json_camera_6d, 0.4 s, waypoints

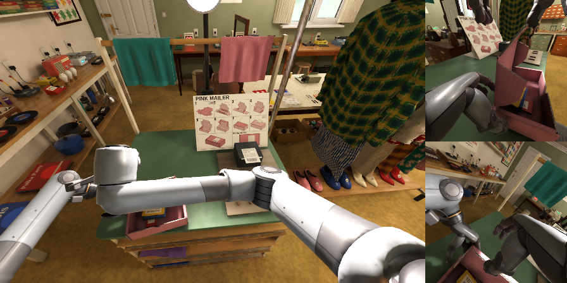R -271 112 511, -12 70 71, -39 -69 61, 59, tips 17 8 123, 27 84 125, 6 84 125, -16 85 121. L -312 241 616, 48 82 33, -56 57 -60, 40, tips 17 -7 124, 27 -85 125, 6 -44 75, -13 -40 67. Base. Head -6 43. Camera 1453, 0 -73 -68
{"right": {"position": [-0.271, 0.112, 0.511], "rotation": [-0.911, 0.204, -0.357, -0.394, -0.686, 0.612], "gripper": 0.059, "thumb": [0.017, 0.008, 0.123], "index": [0.027, 0.084, 0.125], "middle": [0.006, 0.084, 0.125], "ring": [-0.016, 0.085, 0.121]}, "left": {"position": [-0.312, 0.241, 0.616], "rotation": [0.675, -0.105, -0.730, -0.561, 0.569, -0.600], "gripper": 0.040, "thumb": [0.017, -0.007, 0.124], "index": [0.027, -0.085, 0.125], "middle": [0.006, -0.044, 0.075], "ring": [-0.013, -0.040, 0.067]}, "base": [0.000, 0.000, 0.000], "head": [-0.099, 0.750]}

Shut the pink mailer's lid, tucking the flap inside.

{"right": {"position": [-0.272, 0.106, 0.511], "rotation": [-0.911, 0.205, -0.357, -0.394, -0.688, 0.610], "gripper": 0.059, "thumb": [0.017, 0.009, 0.124], "index": [0.027, 0.084, 0.125], "middle": [0.006, 0.084, 0.124], "ring": [-0.016, 0.084, 0.121]}, "left": {"position": [-0.312, 0.241, 0.617], "rotation": [0.675, -0.105, -0.731, -0.562, 0.569, -0.600], "gripper": 0.040, "thumb": [0.017, -0.008, 0.124], "index": [0.027, -0.085, 0.125], "middle": [0.006, -0.044, 0.075], "ring": [-0.013, -0.040, 0.066]}, "base": [0.000, 0.000, 0.000], "head": [-0.097, 0.750]}
